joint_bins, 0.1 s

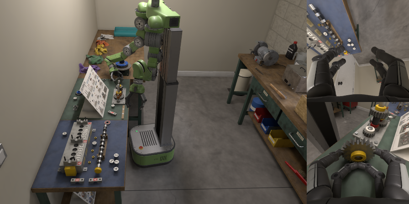R joints 42 5 30 27 145 152 48, 310 -257 841, -26 82 -52, 92 37 12, 73, tips 18 -44 146, 18 45 146, -18 4 140, -18 -5 139. L joints 62 -25 71 86 125 141 35, 281 569 1130, 18 34 -92, -88 47 0, 64, tips 18 40 146, 18 -40 147, -18 -40 146, -18 40 147. Torso joints 842. Base. Camera 483 1741 2023, -22 -78 -58, -97 23 5

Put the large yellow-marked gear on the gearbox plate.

128 124 134 128 125 132 126 117 128 128 128 128 128 128 128 128 128 128 128 128 128 128 128 128 128 128 128 129 128 128 128 128 128 128 128 128 128 128 128 128 128 128 128 128
